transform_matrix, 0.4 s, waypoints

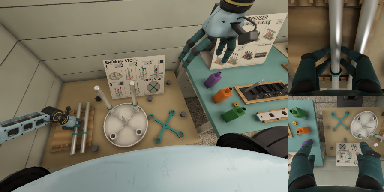R 368 -242 512, 0 0 -100, 0 100 0, 112, tips 19 -66 131, 19 66 131, -19 66 131, -19 -66 131. L 372 407 27, 0 0 -100, 0 -100 0, 19, tips 19 17 131, 19 -18 131, -19 -18 131, -19 17 131. Base. Camera 119 -10 750, 49 -8 -87, -15 -99 0
right matrix: -1.000 0.000 -0.002 0.368 0.000 1.000 0.000 -0.242 0.002 0.000 -1.000 0.512; gripper: 0.112; thumb: 0.019 -0.066 0.131; index: 0.019 0.066 0.131; middle: -0.019 0.066 0.131; ring: -0.019 -0.066 0.131
left matrix: 1.000 0.000 0.000 0.372 0.000 -1.000 0.002 0.407 0.000 -0.002 -1.000 0.027; gripper: 0.019; thumb: 0.019 0.017 0.131; index: 0.019 -0.018 0.131; middle: -0.019 -0.018 0.131; ring: -0.019 0.017 0.131
base: 0.000 0.000 0.000

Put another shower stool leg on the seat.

right matrix: -1.000 0.000 -0.002 0.368 0.000 1.000 0.001 -0.242 0.002 0.001 -1.000 0.512
left matrix: 0.977 -0.146 0.157 0.367 -0.144 -0.989 -0.025 0.387 0.159 0.002 -0.987 0.101; gripper: 0.004; thumb: 0.019 0.002 0.125; index: 0.019 0.006 0.120; middle: -0.019 0.006 0.120; ring: -0.019 -0.007 0.120
